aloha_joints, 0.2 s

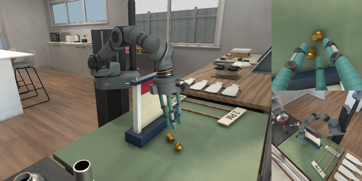R joints 22 -56 51 59 -13 69 119, 636 257 121, 11 18 -98, 95 -30 5, 41. Torso joints 668. Base. Camera 1276 29 489, -94 11 -32, 12 99 -2
[0.383, -0.969, 0.898, 1.026, -0.231, 1.208, 2.079, 0.32, 0.668, 0.000, 0.000, 0.000]

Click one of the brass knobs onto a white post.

[0.409, -0.991, 0.988, 1.007, -0.194, 1.101, 2.208, 0.32, 0.669, 0.000, 0.000, 0.000]
